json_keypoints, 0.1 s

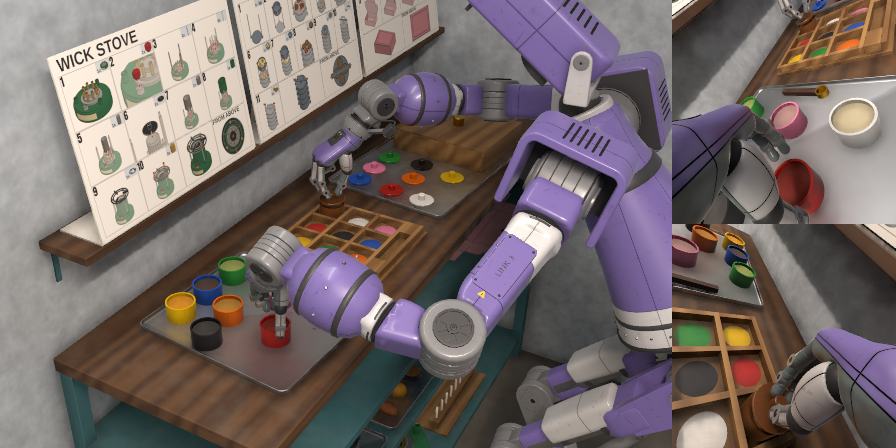R 606 -29 70, 0 0 -100, 71 71 0, 7, tips 15 35 124, 23 58 125, 6 57 125, -10 42 56. L 489 396 51, 0 0 -100, -68 73 0, 62, tips 15 -8 124, 24 -85 125, 7 -85 125, -10 -40 66. Base. Camera -150 1377 924, 40 -76 -51, -88 -47 1
{"right": {"points": [605.6, -29.2, 189.5, 596.1, -38.3, 69.5, 615.3, -19.2, 69.6], "thumb": [15.4, 35.0, 124.1], "index": [23.4, 57.6, 125.0], "middle": [5.8, 56.5, 125.5], "ring": [-10.0, 42.2, 56.4]}, "left": {"points": [488.6, 396.1, 170.9, 460.7, 426.0, 50.8, 516.8, 365.8, 51.0], "thumb": [15.2, -8.0, 124.3], "index": [23.9, -85.4, 125.3], "middle": [6.6, -85.2, 125.2], "ring": [-9.9, -40.3, 66.2]}, "base": [0.0, 0.0, 0.000]}

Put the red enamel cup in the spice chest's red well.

{"right": {"points": [605.5, -29.2, 177.5, 598.7, -35.8, 57.5, 612.8, -21.7, 57.6], "thumb": [17.2, 52.2, 118.1], "index": [21.8, 50.3, 122.7], "middle": [6.1, 48.3, 121.8], "ring": [-10.0, 42.3, 56.3]}, "left": {"points": [488.7, 396.1, 159.9, 460.7, 426.0, 39.9, 516.8, 365.8, 40.0], "thumb": [15.3, -7.9, 124.3], "index": [23.9, -85.1, 125.3], "middle": [6.5, -85.4, 125.3], "ring": [-9.9, -40.3, 66.3]}, "base": [0.0, -0.1, 0.000]}
